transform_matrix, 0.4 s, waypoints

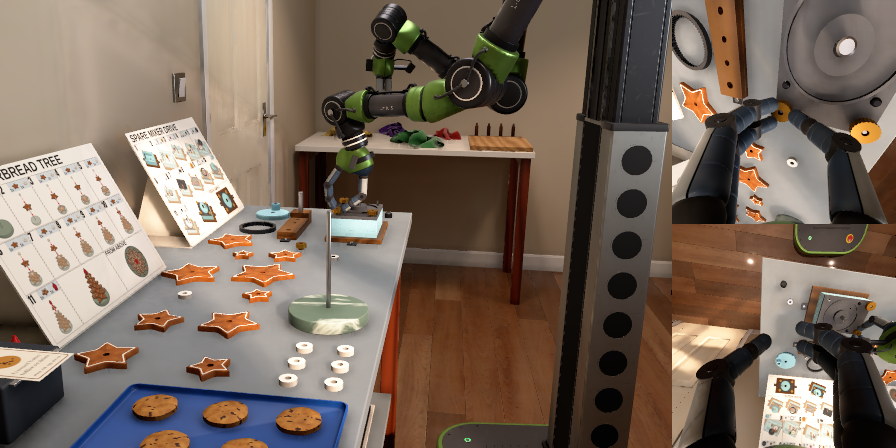R 412 -295 1150, 3 -1 -100, -11 99 -2, 27, tips 0 -23 145, 12 21 146, -12 21 146. L 510 -57 939, 31 -3 -95, -95 10 -31, 11, tips 0 13 145, 12 -15 147, -12 -14 146. Base. Camera 445 1555 1302, 4 -97 -25, -100 -5 1
right matrix: -0.994 -0.108 0.028 0.412 -0.108 0.994 -0.012 -0.295 -0.026 -0.015 -1.000 1.150; gripper: 0.027; thumb: 0.000 -0.023 0.145; index: 0.012 0.021 0.146; middle: -0.012 0.021 0.146
left matrix: -0.103 -0.946 0.308 0.510 -0.995 0.097 -0.035 -0.057 0.003 -0.310 -0.951 0.939; gripper: 0.011; thumb: 0.000 0.013 0.145; index: 0.012 -0.015 0.147; middle: -0.012 -0.014 0.146
base: 0.000 0.000 0.000

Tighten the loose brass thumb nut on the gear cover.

right matrix: -0.994 -0.108 0.021 0.412 -0.108 0.994 -0.007 -0.295 -0.020 -0.009 -1.000 1.150
left matrix: -0.942 -0.321 0.100 0.515 -0.336 0.898 -0.285 -0.052 0.001 -0.302 -0.953 0.939; gripper: 0.000; thumb: 0.000 0.002 0.141; index: 0.012 -0.004 0.143; middle: -0.012 -0.006 0.144
base: 0.000 0.000 -0.001
